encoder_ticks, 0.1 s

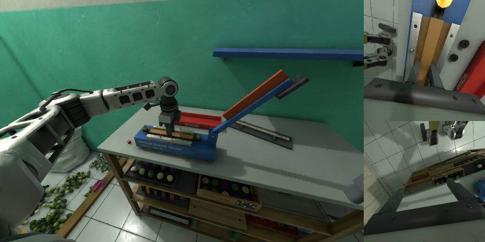R joints 129 66 -103 126 -64 99 -120, 319 -250 220, 0 0 -100, 0 100 0, 110. L joints 84 46 -81 91 86 -94 -38, 490 238 82, 0 0 -100, 99 14 0, 23. Torso joints 386. Base. Camera 122 34 428, 77 32 -56, 38 -93 0
3512,2800,879,3477,1317,3178,681,110,3000,2575,1129,3080,3023,973,1618,23,386,0,0,2048

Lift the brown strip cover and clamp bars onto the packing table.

3512,2800,879,3477,1316,3178,681,110,3003,2574,1131,3080,3025,970,1618,17,386,0,0,2048
